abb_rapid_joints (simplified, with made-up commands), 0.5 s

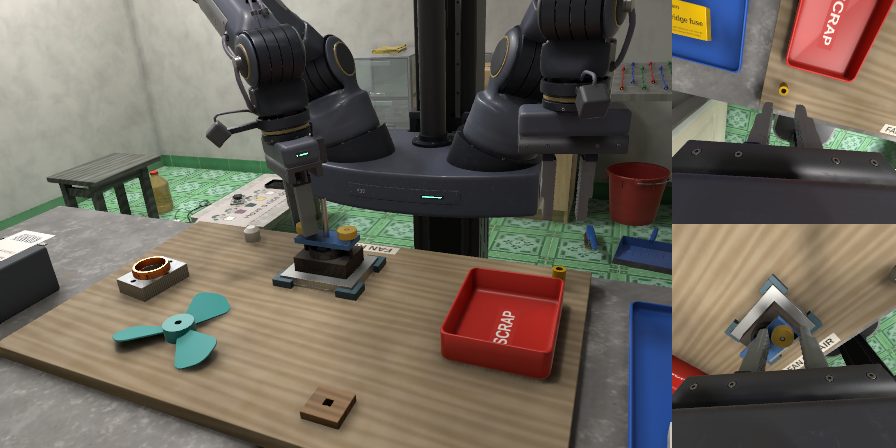R joints 0 46 33 97 -44 59 -84, 458 -35 96, 0 8 -100, -66 -75 -6, 36. L joints 26 17 21 112 -33 54 -156, 398 293 125, 1 0 -100, 17 -98 0, 26. Torso joints 541. Base. Camera 1042 336 386, -80 -44 -40, -44 89 -9
T_ROB_R: MoveAbsJ [0.4,45.7,32.9,97.4,-44.5,58.7,-83.7], v10, fine, tool0;
T_ROB_R: g_MoveTo 35.7;
T_ROB_L: MoveAbsJ [25.8,16.9,20.7,112.2,-32.6,54.0,-156.1], v10, fine, tool0;
T_ROB_L: g_MoveTo 25.6;
Set_torso [540.6];
Set_base [0.0,0.0,0.0];

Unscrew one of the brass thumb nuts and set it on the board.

T_ROB_R: MoveAbsJ [-4.1,43.2,26.8,97.1,-38.9,57.0,-56.5], v50, fine, tool0;
